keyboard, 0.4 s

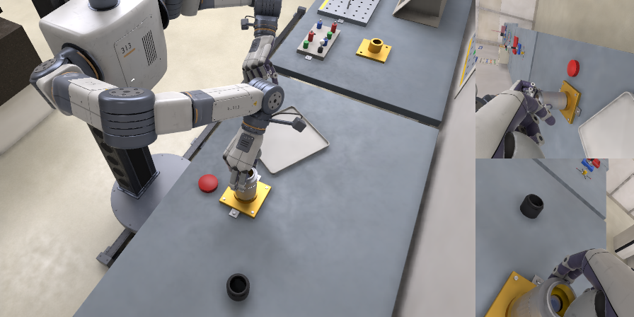R 23 749 493, 0 100 -1, -50 -1 -87, 53, tips 15 12 124, 24 80 125, 6 80 125, -10 43 56, -22 42 51. L 78 670 746, 41 82 -41, 71 0 71, 44, tips 15 -6 124, 15 -87 125, 6 -44 74, -10 -41 66, -21 -39 60. Base. Camera 842, 0 80 60, 100 0 0

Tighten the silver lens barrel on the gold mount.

R> d1 q23 z17 thumb 0 -8 0 index 0 9 0 middle 0 9 0 ring 0 -1 4 little 0 -1 3 L> x1
